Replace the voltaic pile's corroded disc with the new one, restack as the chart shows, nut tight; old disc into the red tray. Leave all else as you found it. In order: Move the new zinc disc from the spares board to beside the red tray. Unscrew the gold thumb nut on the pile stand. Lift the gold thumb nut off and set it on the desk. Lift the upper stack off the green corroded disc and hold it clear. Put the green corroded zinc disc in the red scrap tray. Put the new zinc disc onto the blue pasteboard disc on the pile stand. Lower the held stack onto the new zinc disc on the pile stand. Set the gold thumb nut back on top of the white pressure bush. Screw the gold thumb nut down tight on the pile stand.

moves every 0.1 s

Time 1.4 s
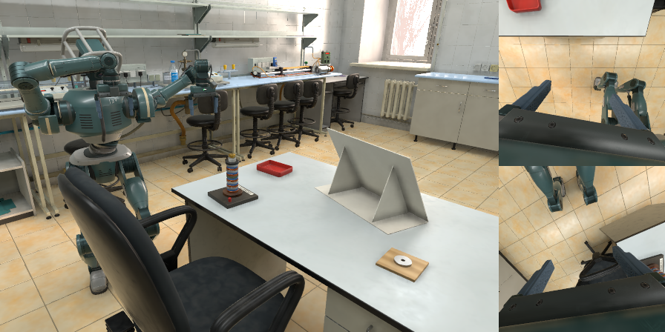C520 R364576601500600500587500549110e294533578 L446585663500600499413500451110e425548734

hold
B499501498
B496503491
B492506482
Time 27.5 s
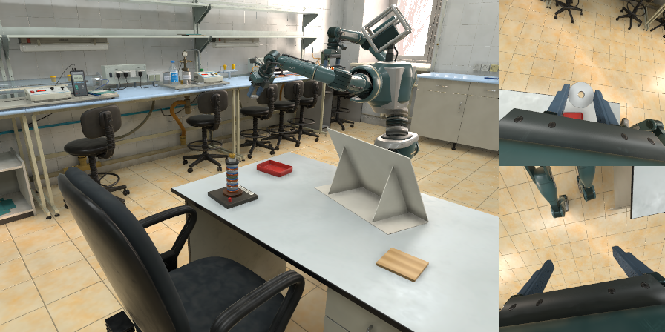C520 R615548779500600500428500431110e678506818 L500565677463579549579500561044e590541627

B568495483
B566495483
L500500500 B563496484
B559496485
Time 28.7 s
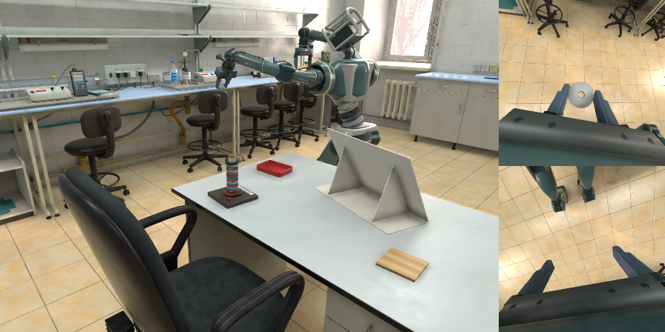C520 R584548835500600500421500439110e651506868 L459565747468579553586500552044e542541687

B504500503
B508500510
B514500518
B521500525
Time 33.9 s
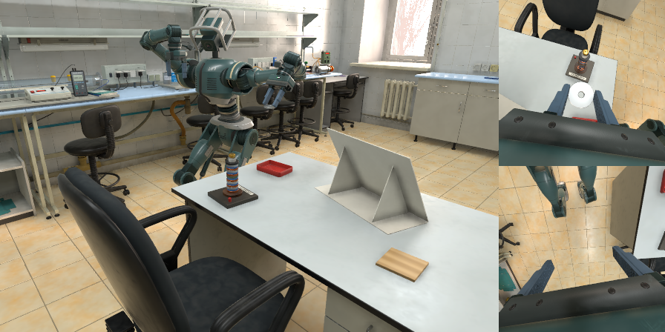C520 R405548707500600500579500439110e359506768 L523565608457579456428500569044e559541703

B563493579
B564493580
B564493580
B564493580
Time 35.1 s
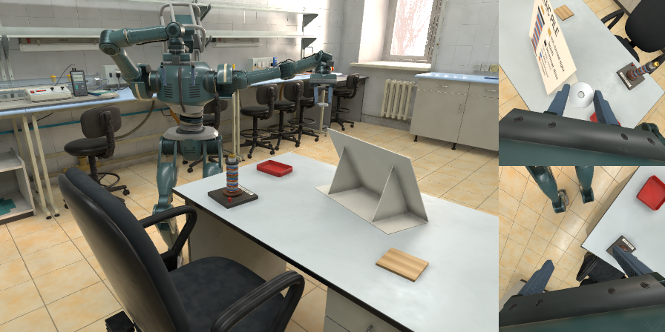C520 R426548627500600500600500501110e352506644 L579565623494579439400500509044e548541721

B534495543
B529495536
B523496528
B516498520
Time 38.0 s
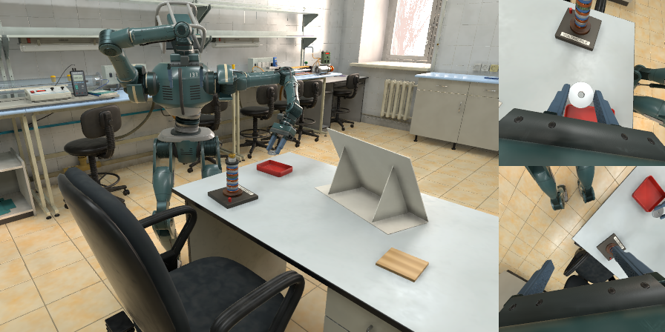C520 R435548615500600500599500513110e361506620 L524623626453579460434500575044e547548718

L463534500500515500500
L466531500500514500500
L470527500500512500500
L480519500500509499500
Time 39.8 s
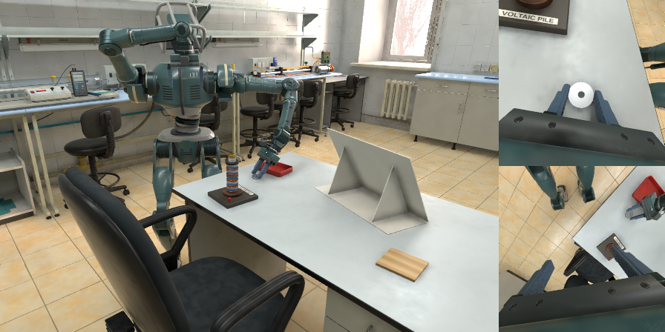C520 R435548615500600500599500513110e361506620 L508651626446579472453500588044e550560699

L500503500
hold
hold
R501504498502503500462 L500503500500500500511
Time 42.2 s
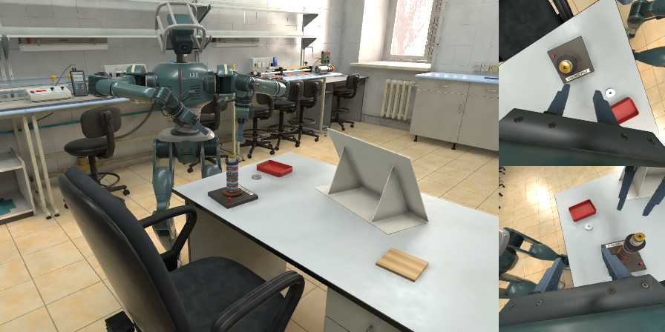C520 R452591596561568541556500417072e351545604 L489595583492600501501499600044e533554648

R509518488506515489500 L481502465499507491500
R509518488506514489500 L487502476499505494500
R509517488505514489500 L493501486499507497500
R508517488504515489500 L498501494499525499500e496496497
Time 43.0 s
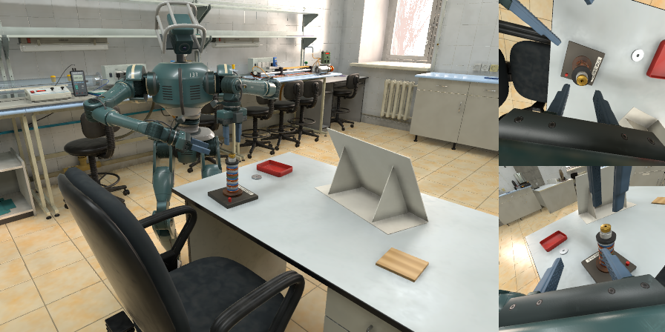C520 R459607585592536514515500401072e342571608 L484595573500600500581500558044e522552637

R507517487501515488500 L500500500500550500500e501497501
R508518488501515487500 L500500500501531500500
R509518489500515487500
R509519492499515488500
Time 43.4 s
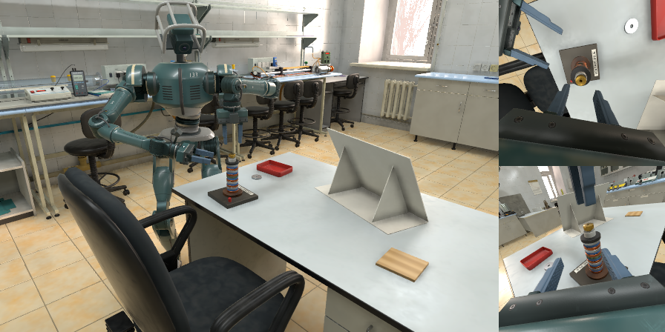C520 R463615580598518492492500400072e341589615 L484595573500600501597500524044e522552637

R509519493498515488500 L500500500499500500500
R510518495498514489500
R509516497498512490500
R506512498499509493500
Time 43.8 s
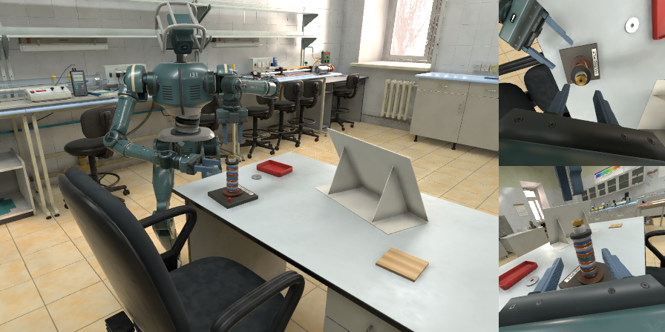C520 R466623579596502473473500404072e349611630 L484595573500600500597500523044e522552637

R503508499499506496500
R501503499
hold
hold
hold
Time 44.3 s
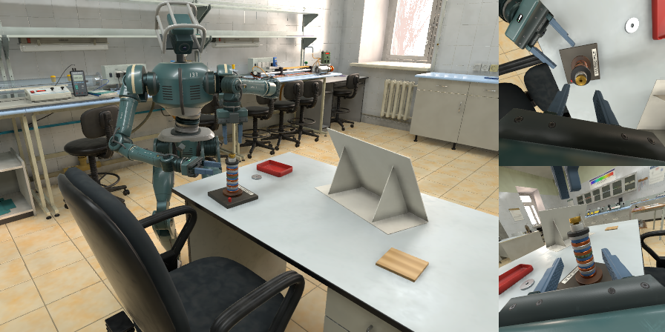C520 R467624578595500470470500405072e352616635 L484595573500600500597500524044e522552637

L499506501500500500493
L498513502
L498520501
L499524501501499500500
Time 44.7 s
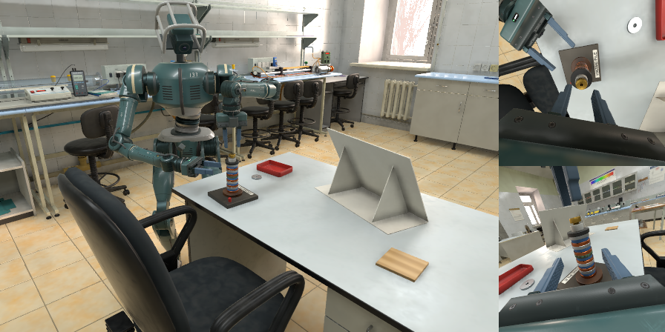C520 R467624578595500470470500405072e352616635 L483600573500600500597500524037e522554637

L499521501
L500515500
L500508500
L500504500499500500462
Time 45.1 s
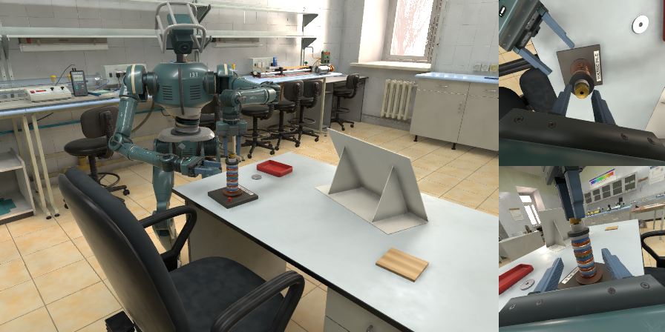C520 R467624578595500470470500405072e352616635 L483607574500600501597500524037e522558637

hold
L500501500
hold
hold
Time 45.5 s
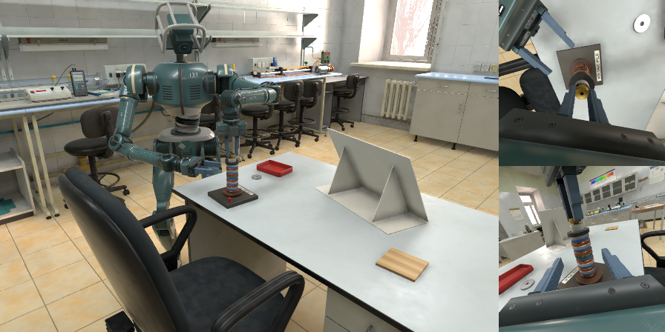C520 R467624578595500470470500405072e352616635 L483608574500600500597500525022e523558637

hold
hold
L500501500500477500500
L500501500500454500500e500499500
L500501500500445500500
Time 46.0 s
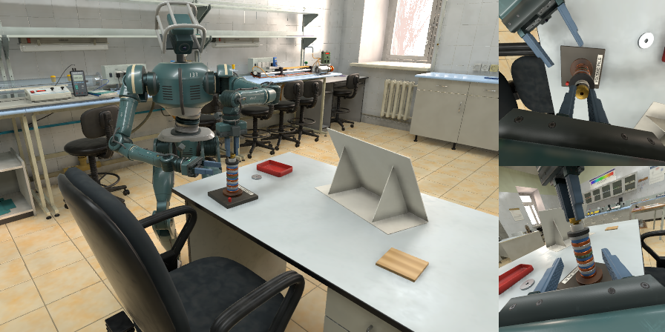C520 R467624578595500470470500405072e352616635 L483608574500600500583500555022e522558637

L500501500500444500500
L500501500500445500500
L500501500499446500500
R500500500 L500501500499446500500e501500501
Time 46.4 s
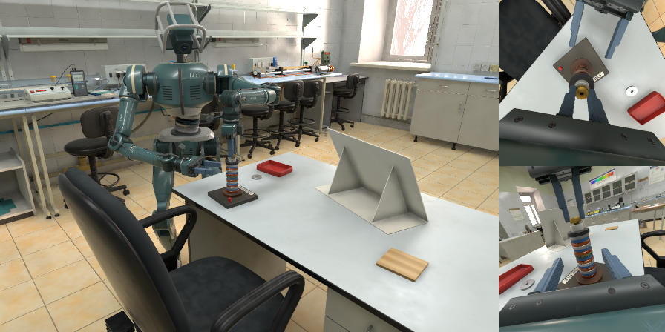C520 R467624578595500470470500405072e352616635 L483608574500600500514500599022e522559637

L500501500499445500500
L500501500499445500500
L500501499499445500500
L500501499499446500500e501500501
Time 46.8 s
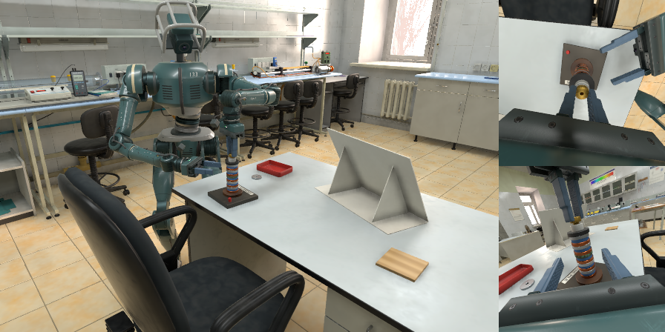C520 R467624578595500470470500405072e352616636 L483608574500600500436499577022e522560637

L500501499499446500500
L500501499500445499500
L500500499500445499500
L500500499499446499500e500500500
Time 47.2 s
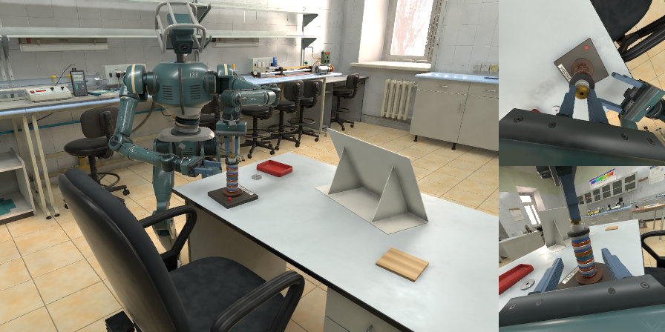C520 R467624579595500470470500405072e352616636 L483608574499600501400499504022e522560637

L500501499499445499500
L500500499499445499500
L500500499499445499500
L500500499499446500500e500502500
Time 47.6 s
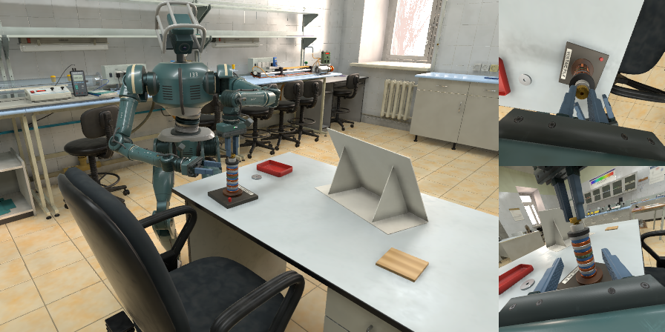C520 R467624578595500470470500405072e352616635 L483608574500600501431500428022e522561637

L500500499499446500500
L500500499499445499500
L500500499499445499500e500499500
L500500499499445500500
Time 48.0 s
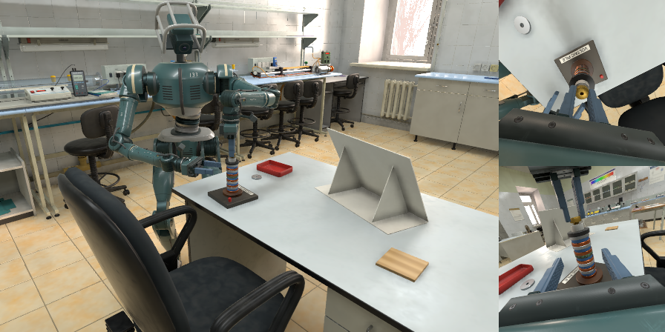C520 R467624578595500470470500405072e352616635 L483608574500600500507501400022e522562637

L500500499499449500500
L500500499499469500500
L500500500499489500500
hold
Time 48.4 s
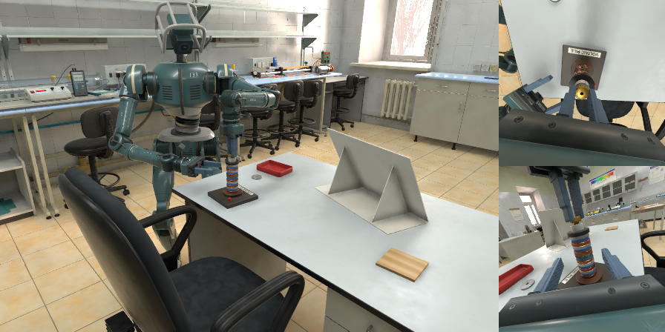C520 R467624578595500470470500405072e352616635 L483608574499600500553501415022e522563637

hold
L500500499500503500511
L500500499500510500500
L500501500500528500500
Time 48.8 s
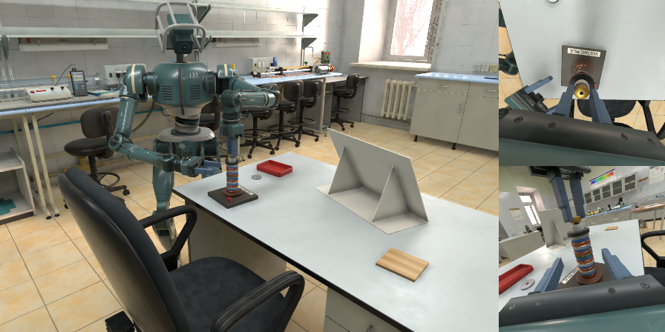C520 R467624578595500470470500405072e352616635 L483608573499600501548501412033e521563637

L500500500500545500500
L500500500500553500500e501495500
L500500500500554500500
L500500501500555500500
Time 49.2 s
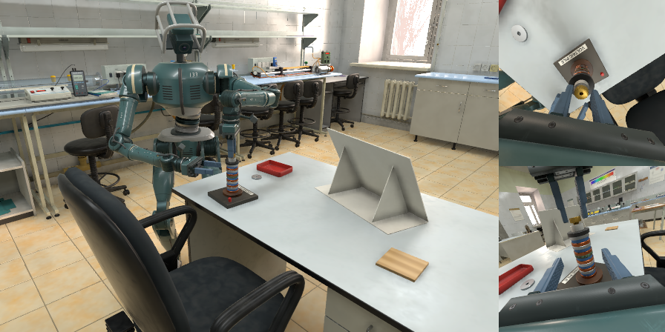C520 R467624578595500470470500405072e352616635 L483608574500600500475500403033e522561637

L500500500500555500500
L500500500500554500500e501495500
L500500500501554500500
L501500500501555500500
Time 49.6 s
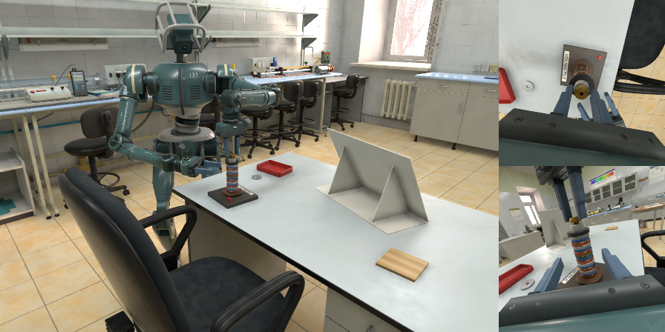C520 R467624578595500470470500405072e352616635 L483608574500600500411500454033e522560637

L500501500500555500500
L500500500500554500500
L500500500501555500500e500497500
L500500500501555500500
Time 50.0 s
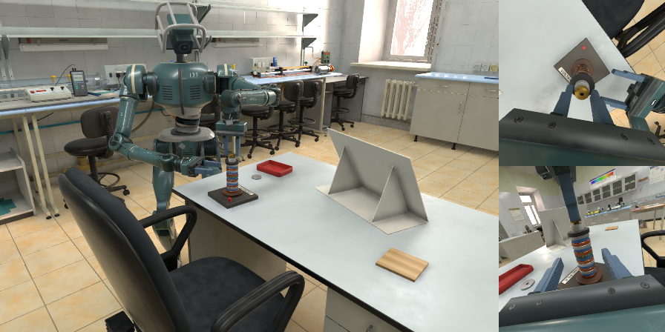C520 R467624578595500470470500405072e352616635 L483608574500600500407500536033e522560637

L500500500500555500500
L500500500500554500500
L500500500500554500500e500496499
L500500500501554500500
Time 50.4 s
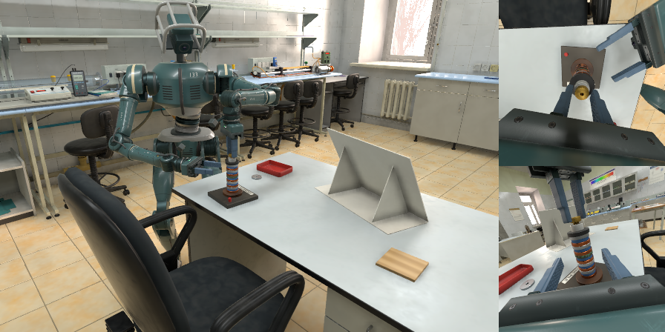C520 R467624578595500470470500405072e352616635 L483608574500600500464500593033e522559637

L500499500500555500500
L500500500500555500500
L500501500501554500500e500497500
L500500500501554500500
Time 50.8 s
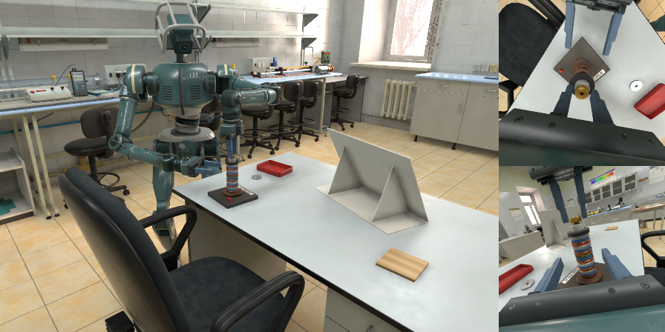C520 R467624578595500470470500405072e352616635 L483608574500600500545500589033e522558637

L500499500500555500500
L500500500500555500500
L500500500500555500500e501497501
L500500500501554500500
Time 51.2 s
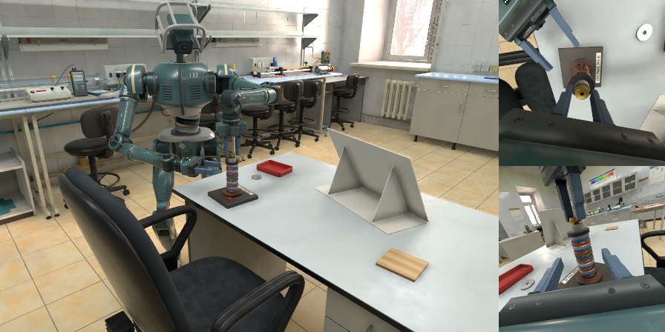C520 R467624578595500470470500405072e352616635 L483608574500600500597500526033e522558637

L500500500501550500467
L500501500500531501500
L500500500500505500500
L500500500500477500500
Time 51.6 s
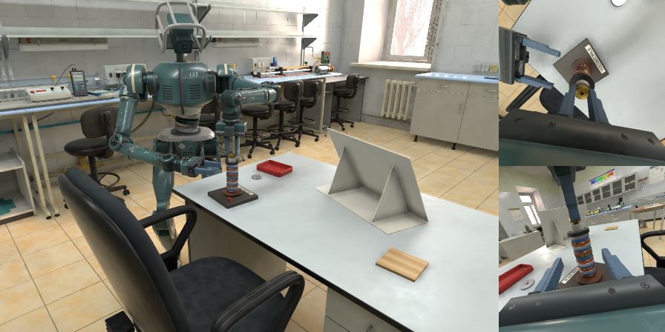C520 R467624578595500470470500405072e352616636 L483608574500600500598500481022e522558637

L500500500500455500500e501499501
L500500500499446500500
L500500500499446500500
L500500500500446500500
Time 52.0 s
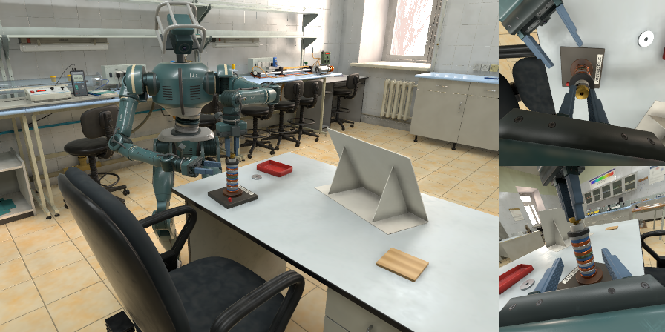C520 R467624578595500470470500405072e352616635 L483608574500600500585500553022e523558637

L500500500500445500500e500499500
L500500500500445499500
L500500500500446499500
L500500500499445500500
